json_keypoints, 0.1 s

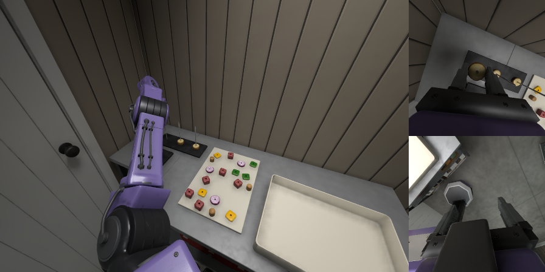R 374 -403 356, 0 0 -100, 0 -100 0, 94. L 361 854 186, 28 24 -93, 65 -76 0, 40. Base. Head 55 36. Camera 101 71 620, 46 66 -59, 82 -58 0
{"right": {"points": [373.6, -403.1, 476.3, 373.7, -346.0, 356.3, 373.7, -460.0, 356.2]}, "left": {"points": [326.4, 825.4, 297.0, 380.1, 831.4, 185.7, 341.1, 877.1, 185.5]}, "base": [0.0, 0.0, 0.000], "head": [0.957, 0.632]}

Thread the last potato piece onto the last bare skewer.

{"right": {"points": [373.6, -403.2, 476.2, 373.7, -346.1, 356.3, 373.7, -460.1, 356.2]}, "left": {"points": [326.5, 825.5, 238.8, 379.3, 832.6, 127.5, 342.1, 876.1, 127.4]}, "head": [0.955, 0.631]}
